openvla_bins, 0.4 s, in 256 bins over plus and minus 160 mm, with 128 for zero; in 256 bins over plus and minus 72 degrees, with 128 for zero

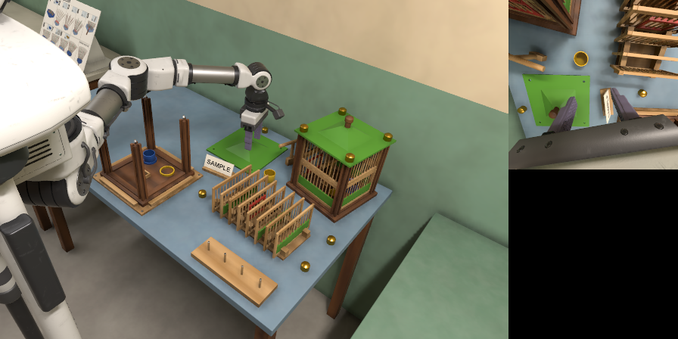R -5 -93 1289, -7 78 62, -40 55 -74, 62. Base. Camera 889, 7 -78 -63

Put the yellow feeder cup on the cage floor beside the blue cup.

168 170 156 126 157 151 143 128 128 128
